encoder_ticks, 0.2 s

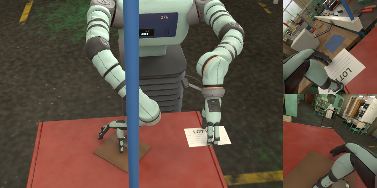R joints 101 28 -113 63 -131 124 -31, 574 -227 17, 28 -34 -90, -68 -73 6, 81, tips 13 -12 103, 18 89 104, 3 90 105. L joints 103 27 -67 42 88 -79 63, 737 68 201, 1 -3 -100, -100 0 -1, 58, tips 13 -5 105, 18 -74 105, 3 -75 105. Torso joints 199. Camera 1402 -209 909, -78 9 -63, 11 99 0
3195,2371,762,2761,563,3464,1692,81,13,-12,103,18,89,104,3,90,105,3217,2350,1287,2522,3052,1152,2762,58,13,-5,105,18,-74,105,3,-75,105,199

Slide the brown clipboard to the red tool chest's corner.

3230,2383,756,2788,573,3486,1683,81,13,-10,103,18,89,104,3,90,105,3217,2352,1287,2525,3052,1151,2764,43,14,-19,104,18,-66,105,3,-70,105,199
